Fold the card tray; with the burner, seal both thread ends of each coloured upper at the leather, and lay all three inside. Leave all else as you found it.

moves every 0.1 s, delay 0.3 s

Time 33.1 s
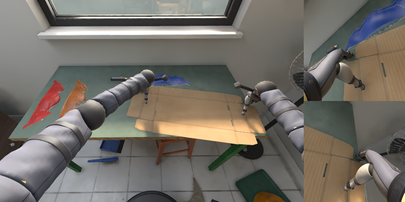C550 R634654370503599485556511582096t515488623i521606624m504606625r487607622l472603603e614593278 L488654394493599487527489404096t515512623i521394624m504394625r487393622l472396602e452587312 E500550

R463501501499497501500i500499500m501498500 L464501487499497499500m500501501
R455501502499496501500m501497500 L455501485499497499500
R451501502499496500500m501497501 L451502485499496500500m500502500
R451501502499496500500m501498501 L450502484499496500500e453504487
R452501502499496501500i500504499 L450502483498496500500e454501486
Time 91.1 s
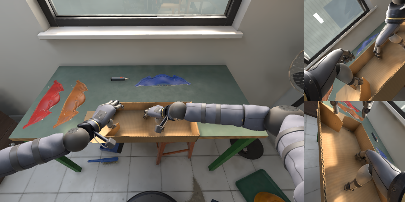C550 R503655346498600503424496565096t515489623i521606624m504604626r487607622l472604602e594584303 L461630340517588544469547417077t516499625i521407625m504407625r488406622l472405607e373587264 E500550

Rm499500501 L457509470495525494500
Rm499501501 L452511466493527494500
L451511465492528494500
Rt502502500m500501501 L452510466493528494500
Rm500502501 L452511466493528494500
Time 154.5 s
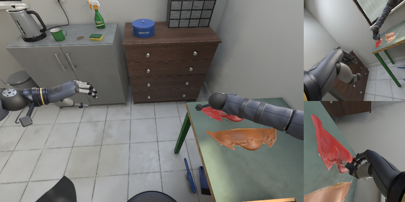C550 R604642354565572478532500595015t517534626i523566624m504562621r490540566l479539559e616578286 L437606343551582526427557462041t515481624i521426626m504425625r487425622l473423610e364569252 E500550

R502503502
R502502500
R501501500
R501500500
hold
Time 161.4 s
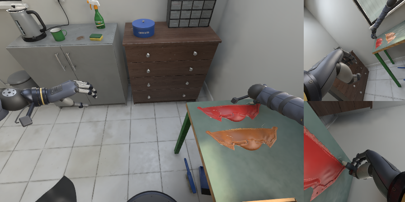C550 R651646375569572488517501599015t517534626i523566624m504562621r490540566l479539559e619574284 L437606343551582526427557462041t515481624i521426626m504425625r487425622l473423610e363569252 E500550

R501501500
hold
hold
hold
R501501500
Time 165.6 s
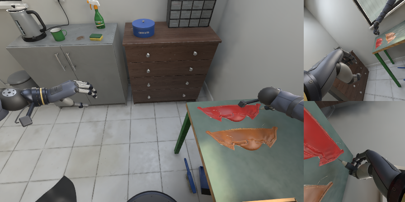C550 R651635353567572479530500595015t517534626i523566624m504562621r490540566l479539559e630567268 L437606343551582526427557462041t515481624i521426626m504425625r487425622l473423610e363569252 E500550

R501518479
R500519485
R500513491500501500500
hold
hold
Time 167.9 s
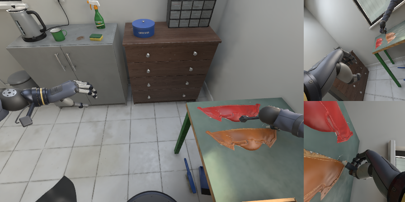C550 R653646334562572469545500589015t517534626i523566624m504562621r490540566l479539559e633567261 L437606343551582526427557462041t515481624i521426626m504425625r487425622l473423610e363569252 E500550

hold
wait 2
R501500500
R501501500
hold
hold
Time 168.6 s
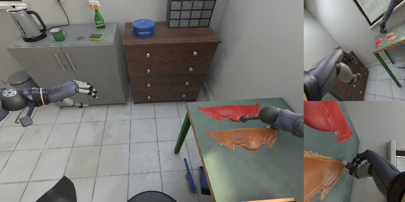C550 R653646334562572469545500589015t517534626i523566624m504562621r490540566l479539559e633567261 L437606343551582526427557462041t515481624i521426626m504425625r487425622l473423610e364569252 E500550

hold
R501501500
hold
hold
hold
R501500500
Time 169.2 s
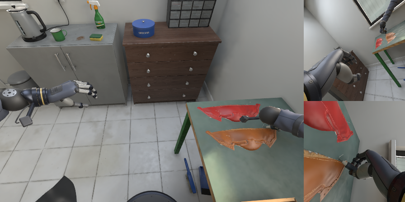C550 R654646334562572469545500589015t517534626i523566624m504563621r490540566l479539559e633567261 L437606343551582526427557462041t515481624i521426626m504425625r487425622l473423610e364569252 E500550

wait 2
R500499499
R496496499
R492492499
R493491497
R497493495
R500496496
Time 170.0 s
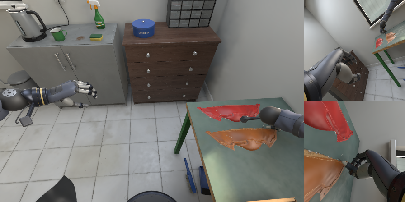C550 R653646333562572469545500589015t517534626i523566624m504562621r490540566l479539559e633567261 L437606343551582526427557462041t515481624i521426626m504425625r487425622l473423610e363569252 E500550

R500499498
hold
hold
hold
R492489500
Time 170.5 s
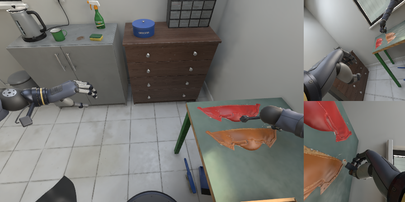C550 R651643332562572469545500589015t517534626i523566624m504562621r490540566l479539559e634566260 L437606343551582526427557462041t515481624i521426626m504425625r487425622l473423610e363569252 E500550

R483476500
R475464501
R469458501
R463458501500498501500
R459464500500496503500
R455474499501488508500
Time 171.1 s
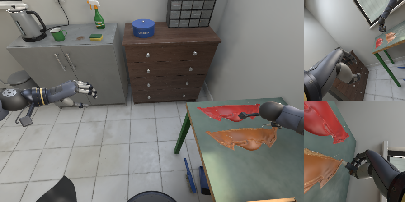C550 R645634332562572469545500589015t517534626i523566624m504562621r490540566l479539559e634564258 L437606343551582526427557462041t515481624i521426626m504425625r487425622l473423610e363569252 E500550

R452484499502480512500
R451492498503476514500
R449497498503475515500
R448499498503475516500
R448499499503475516500
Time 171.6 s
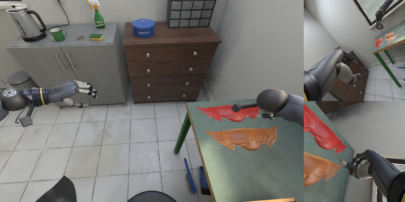C550 R623618333559579481529502596015t517534626i523566624m504562621r490540566l479539559e635560256 L437606343551582526427557462041t515481624i521426626m504425625r487425622l473423610e364569252 E500550

R449499499504475516500
R449499499504475515500
R450499499503475515500
R450499500503475516500
R450500501503475516500
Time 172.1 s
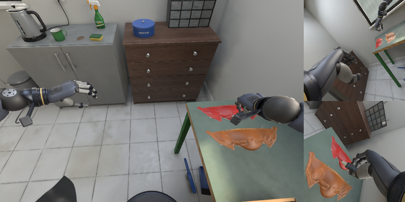C550 R595617333538592509483497599015t517534626i523566624m504562621r490540566l479539559e637556249 L437606343551582526427557462041t515481624i521426626m504425625r487425622l473423610e364569252 E500550

R449500501503475516500e499502510 L502500500
R450500501504475516500 L511501501500503499500
R451500501504475516500 L522501503501506498500
R455501501503478514500 L531502505501508497500
R460500503503480513500 L535502505501509497500
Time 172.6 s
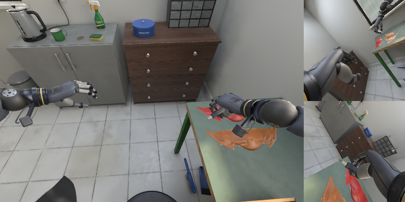C550 R566617334504597524444482581015t517534626i523566624m504562621r490540566l479539559e637557250 L438606343551582526427557462041t515481624i521426626m504425625r487425622l473423610e364569252 E500550

R464500502502482512500 L535502505501509497500
R467500502502484510500 L535502505501509497500
R468501502502484509500e489521520 L534502505501509497500e517519525
R466501502503483510500e486535517 L536502505501509496500e519517526
R459501501503480513500 L543503506501511496500e525519531
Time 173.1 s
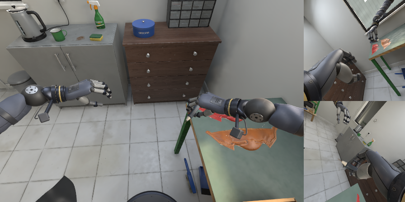C550 R542617335470592524424462553015t517534626i523566624m504562621r490540566l479539559e634561261 L453607344558579520426561473041t515481624i521426626m504425625r487425622l473423610e370581262 E500550

R453500502503477515500 L550503507501513495500e532521535
R451499503503476515500 L550503507501513495500
R453499503504477514500 L545503506501511496500
R460500502503482512500 L535502504501509497500
R471500500502487509500 L524501503501506498500
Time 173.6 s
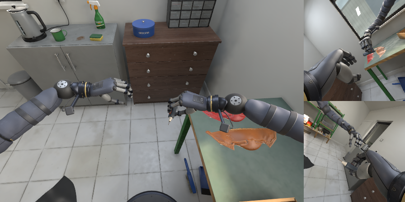C550 R521617336445583514421444523015t517534626i523566624m504562621r490540566l479539559e624579273 L475608347566574509427567489041t515481624i521426626m504425625r487425622l473423610e382591278 E500550

R485500499 L512500501500503499500
R495499500501498501500 L504499500
hold
hold
hold
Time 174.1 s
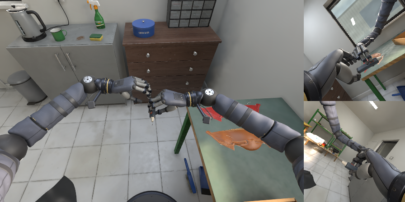C550 R502616336429571499430429499015t517534626i523566624m504562621r490540566l479539559e607595283 L492609348571571499429571500041t515481624i521426626m504425625r487425622l473423610e396597288 E500550

B500500496
B500500489
R501500499 B500500480
B500500473
L502500500 B500500466
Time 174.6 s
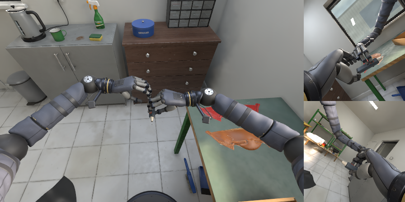C550 R502616336429571499429429498015t517534626i523566624m504562621r490540566l479539559e607595284 L492609348571571499429571500041t515481624i521426626m504425625r487425622l473423610e396597288 E500550

R501500500 B500500459
B500500452
B500500446
B500500441
B500500436
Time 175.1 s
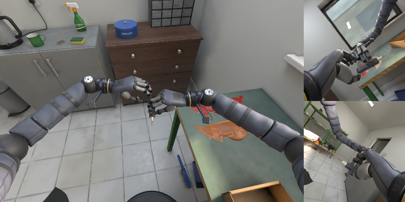C550 R502616336429571499429429498015t517534626i523566624m504562621r490540566l479539559e606595286 L493609349571571499429571500041t515481624i521426626m504425625r487425622l473423610e395597287 E500550

R501499500 L501500499 B500500431
B500500426
B500500422
R501500499 B500500420
B500500418
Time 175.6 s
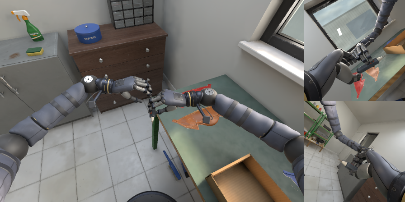C550 R503616336429571499429429498015t517534626i523566624m504562621r490540566l479539559e606595287 L493609348571571499429571500041t515481624i521426626m504425625r487425622l473423610e394597286 E500550

B500500416
B500500414
B500500414
B500500414
B500500415
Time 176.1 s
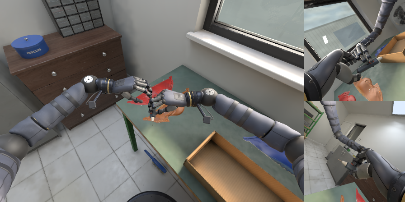C550 R503616336429571499429429498015t517534626i523566624m504562621r490540566l479539559e605595287 L493609348571571499429571500041t515481624i521426626m504425625r487425622l473423610e394597285 E500550

B500500417
B500500420
B500500423
B500500426
B500500431
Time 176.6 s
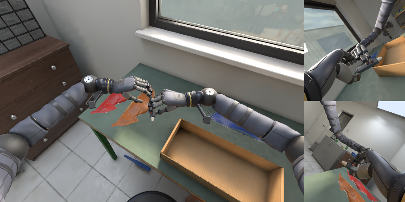C550 R503616336429571499429429498015t517534626i523566624m504562621r490540566l479539559e605595287 L493609348571571499429571500041t515481624i521426626m504425625r487425622l473423610e394597285 E500550

B500500436
B500500441
R499500500 B500500447
B500500453
L499500500 B500500460
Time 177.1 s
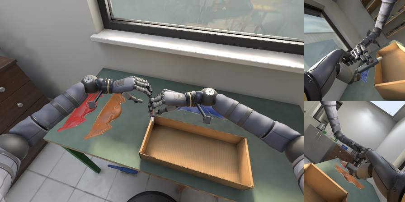C550 R503616336429571499429429498015t517534626i523566624m504562621r490540566l479539559e606595286 L493609348571571499429571500041t515481624i521426626m504425625r487425622l473423610e395597286 E500550

R499499500 B500500467
B500500474
B500500482
R499500499 L499500500 B500500489
L498500500
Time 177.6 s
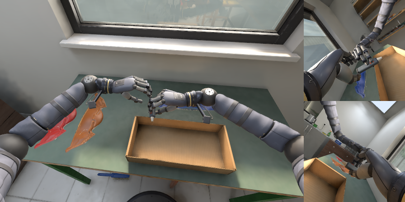C550 R502616336429571499430429498015t517534626i523566624m504562621r490540566l479539559e607595285 L493609348571571499429571500041t515481624i521426626m504425625r487425622l473423610e395597287 E500550

R499500500
hold
hold
hold
L505505500
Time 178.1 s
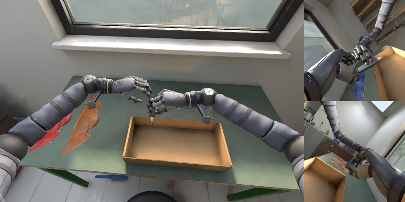C550 R502616336429571499429429498015t517534626i523566624m504562621r490540566l479539559e607595284 L492609349571571499429571500041t515481624i521426626m504425625r487425622l473423610e396597288 E500550

L510509500
R500500499 L512512500
L512511500
R500499499 L512511499
L511510499
L507507499
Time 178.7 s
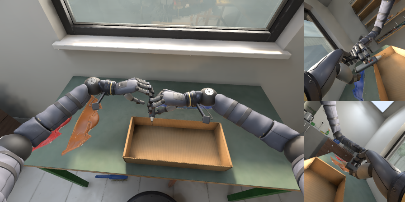C550 R502616336429571499429429498015t517534626i523566624m504562621r490540566l479539559e607595284 L495612349571571499429571500041t515481624i521426626m504425625r487425622l473423610e399599289 E500550

hold
Li501500499
hold
Lt500497501i501505500m500504500r500505500l500502500
Lt500489500i500510500m500512500r500513500l500510500
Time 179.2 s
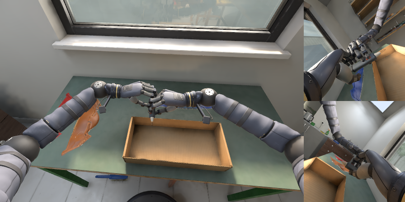C550 R502616336429570499430429498015t517534626i523566624m504562621r490540566l479539559e607595283 L499616349571571499429571500040t515481624i521427625m504425625r487425622l473423610e402601289 E500550

Lt500489500i500510500m500512500r500513500
R500500500 Lt500488500i500511500m500512500l500510499
Lt500494500i500501500m500501500r500505499
Lt501492497i500503498m500502498l500505500
Lt502477490i499511495m501506496
Lt504466484i499519493m501511495
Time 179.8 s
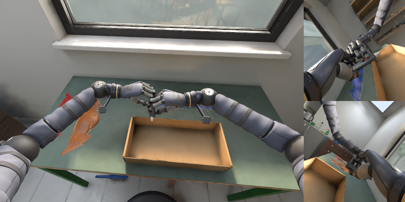C550 R502616336429571499429429498015t517534626i523566624m504562621r490540566l479539559e607595284 L500616348571571499429571500019t515471625i521437626m504437626r487438622l473434609e402601289 E500550

Lt504467484i499519493m501511495
Lt504466484i500521492m500514495r500502500l500502500
Li500522492
hold
hold
Rt501525491i499489496m500490495
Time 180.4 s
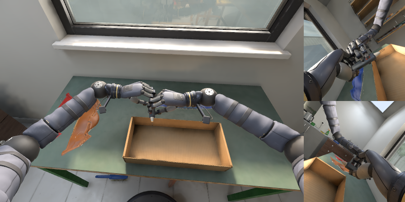C550 R502616336429571499429429498015t517534626i523566624m504562621r490540566l479539559e607595284 L500616348571571499429571500016t515467623i521436625m504436625r487441621l473438609e402601289 E500550

Rt500509498i500496499m500496499 Lt504467485i497520492
Rt500499500i500501500m500501500
Rt500498500i500502500m500502500 Lt504468486m501513495
Rt500498499i500503500m500503500
Rt500497499i500504500m500504500 Lt504469486i501519493m501512495
Rt499485498i500512501m501513503
Rt499487498i500512501 Lt503470487
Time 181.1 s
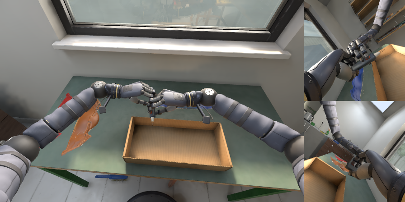C550 R502616336429571499429429498020t516531627i523568624m504564621r490540566l479539559e607595284 L500616348571571499429571500016t515468624i519437625m503437625r487442621l473440609e402601289 E500550

Rt499492499i500506501m502507503
Rt499499499i500498500m501500501 Li499518493
Rt500502500i500495500m501496501 Lm501511495
Ri500494500
hold
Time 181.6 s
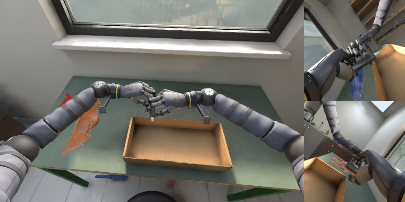C550 R502616336429571499429429498045t515518624i524580625m505577624r490540566l479539559e607595284 L500616348571571499429571500016t515468624i521437625m503437625r487442621l473440609e402601289 E500550

hold
hold
hold
R509490500t500491500i500509500m500509500
R519481501t500483500i500518500m500518500
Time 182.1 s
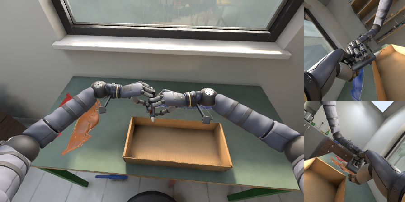C550 R502616336429571499429429498038t515520624i524573625m506573625r490540566l479539559e607595284 L500616348571571499429571500016t515468624i521437625m503437625r487442621l473440609e402601289 E500550

R525479503500501499500t500476500i500524500m500524500
R525483505498503498500t500477499i500524499m500525500 L499500501500498501500
R523493510495509494500t500483499 L494503509496490505500
R520503516492516490500e518478494 L487506518492481509500
R519511520490520488500e516475497 L483506523490476510500
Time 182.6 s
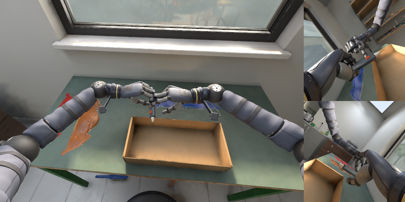C550 R509610337430571499429430499071t515505625i524590626m506590626r490540566l479539559e612592282 L500616348571571499429571500016t515468624i521437625m503437625r487442621l473440609e402601289 E500550

R519516522490521487500e513473501 L483507524490475511500
R517517521490520487500 L485506523490476511500e481464510
R516516521491519488500 L487506521491478510500e486459515
R515515519491518489500 L487505519492480509500
R514514518492517490500 L488505518492481508500e497473512
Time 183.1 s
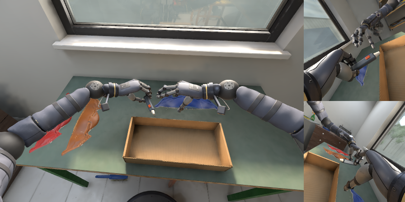C550 R520613345444582506422445529096t515488623i524605625m506606625r490540566l479539559e620580280 L493620358557581510425557468016t515468624i521437625m503437625r487442621l473440609e394593290 E500550

R513512517492516490500 L489504517492482508500e503492507
R514514519492517489500 L488506519491480509500
R517518523492521489500 L485506525491476510500
R520521526492525489500 L483507528490474511500
R522521527493527491500 L484508527490474512500
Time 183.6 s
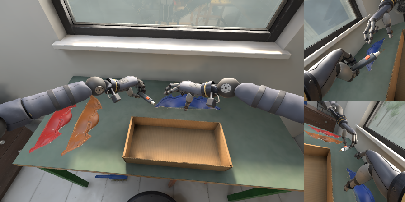C550 R529621355463593506428467561096t515488623i524605625m506606625r490540566l479539559e621567285 L486623368538591514434538435016t515468624i521437625m503437625r487442621l473440609e390578296 E500550

R523521528495528492500 L484510528490473512500
R522522528496528491500 L483513529489473512500
R521522529496528491500 L483520527490478511500
R522522529495528492500 L485530523493484508500
R520521525495525492500 L487538519496491505500e522508507
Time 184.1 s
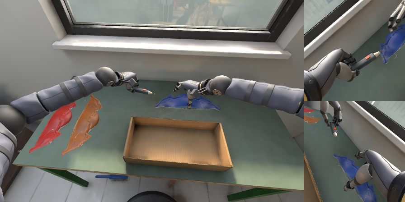C550 R541632368483598505457488590096t515488623i524605625m506606625r490540566l479539559e616565292 L477628382513599509466513407016t515468624i521437625m503437625r487442621l473440609e400580303 E500550

R516517521496521493500 L490541514499496502500e517511503
R511511513498514495500 L493535509
R505505505 L496526504
L498518502t502470487i500519492m501512495
L500516500
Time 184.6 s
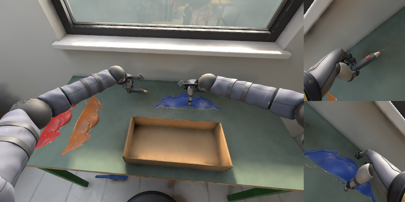C550 R552643382498600501501499600096t515488623i524605625m506606625r490540566l479539559e605571300 L469644393500600499491499400016t515468624i521437625m503437625r487442621l473440609e414582309 E500550

L500512500
hold
hold
hold
hold
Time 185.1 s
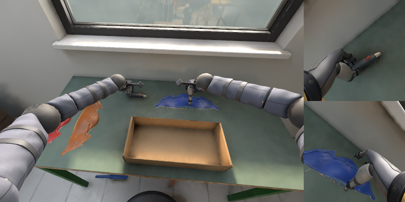C550 R553644384500600500506500600096t515488623i524605625m506606625r490540566l479539559e603572301 L468655395500600500491500400016t515468624i522438625m504437625r487442621l473440609e418587308 E500550

hold
Lt502477492i498513496m501509497
Lt500493498i499504499m500503499
Lt500501500i500499500m500499500r500499500l500499500
Lt500502500i501498500m500498500r500497500l500497500
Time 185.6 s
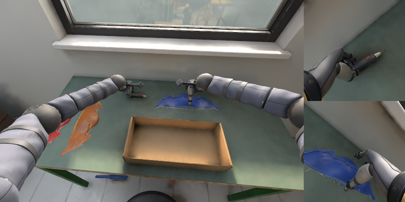C550 R553644384500600500506500600096t515488623i524605625m506606625r490540566l479539559e604572301 L468655395500600500491500400016t515468624i522438625m504437625r487442621l473440609e418587308 E500550

Lt500503500i501497500m500497500r500496500l500496500
Lt500504500i501496500m500496500r500494500l500494500
Lt500510500i500490500m500491500r500490500l499487500
Lt500508500i499493500r500489500l500487500
Li499495500r500490500
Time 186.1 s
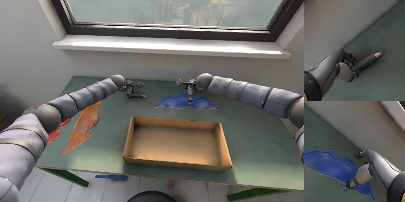C550 R553644384500600500506500600096t515488623i524605625m506606625r490540566l479539559e604572301 L468655395500600500491500400022t515472624i522435625m504434626r487440621l473437609e418587308 E500550

hold
hold
hold
hold
R499507500
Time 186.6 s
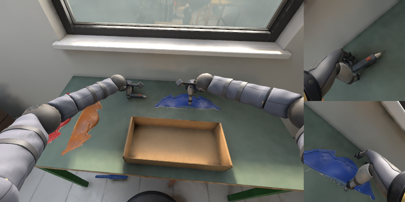C550 R553644384500600500506500600096t515488623i524605625m506606625r490540566l479539559e604572301 L468655395500600500491500400039t515480624i521426625m504426626r487426621l472423609e418587308 E500550

R499515500
R498519500
R498519500
R498517499
R500515499500500500500
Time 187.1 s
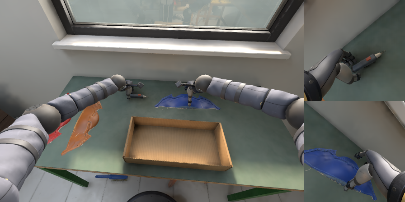C550 R553647384500600500506500600096t515488623i524605625m506606625r490540566l479539559e603574301 L468655395500600500491500400040t515481624i521426625m504425626r487425621l472423609e418587308 E500550

R499509499
hold
hold
R500501500
Rt501506501i498501499m498493500
